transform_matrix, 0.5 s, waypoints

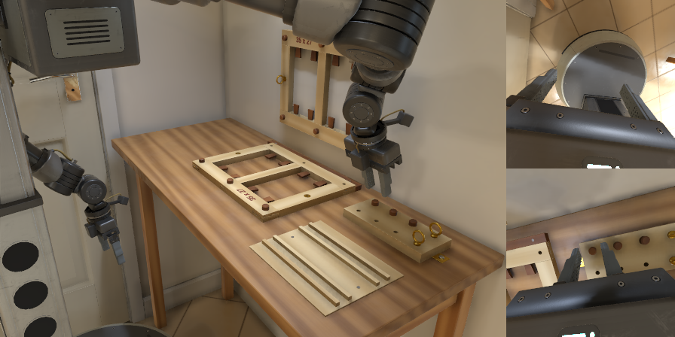R 530 -427 864, 34 -4 -94, -12 -99 -1, 35. L 139 172 540, 11 -15 -98, 0 -99 15, 110. Base. Camera -198 -891 1270, 58 71 -41, 77 -63 0
right matrix: 0.932 -0.119 0.343 0.530 -0.114 -0.993 -0.036 -0.427 0.345 -0.005 -0.939 0.864; gripper: 0.035
left matrix: 0.994 -0.002 0.109 0.139 0.013 -0.989 -0.146 0.172 0.108 0.146 -0.983 0.540; gripper: 0.110
base: 0.000 0.000 0.000

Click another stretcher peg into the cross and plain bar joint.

right matrix: 0.932 -0.114 0.343 0.530 -0.109 -0.993 -0.036 -0.428 0.345 -0.004 -0.939 0.837
left matrix: 0.994 -0.002 0.108 0.139 0.013 -0.989 -0.145 0.172 0.108 0.146 -0.983 0.540
base: 0.001 0.000 0.001
